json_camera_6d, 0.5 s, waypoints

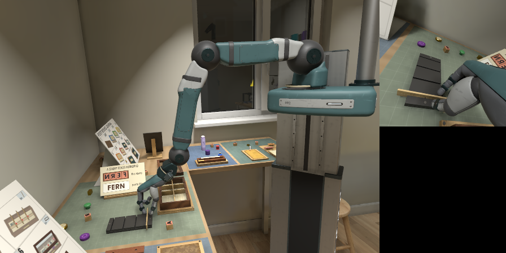R -155 309 842, -1 100 -3, -97 -1 26, 4, tips 15 33 125, 16 60 125, 6 44 75. Base. Camera 503, -5 -98 -21
{"arm": {"position": [-0.155, 0.309, 0.842], "rotation": [-0.258, -0.033, -0.966, -0.966, -0.005, 0.258], "gripper": 0.004, "thumb": [0.015, 0.033, 0.125], "index": [0.016, 0.060, 0.125], "middle": [0.006, 0.044, 0.075]}, "base": [0.000, 0.000, 0.000]}

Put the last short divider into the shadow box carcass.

{"arm": {"position": [-0.155, 0.310, 0.842], "rotation": [-0.257, -0.034, -0.966, -0.966, -0.005, 0.258], "gripper": 0.000, "thumb": [0.016, 0.033, 0.124], "index": [0.017, 0.052, 0.125], "middle": [0.006, 0.044, 0.075]}, "base": [0.000, 0.000, 0.000]}
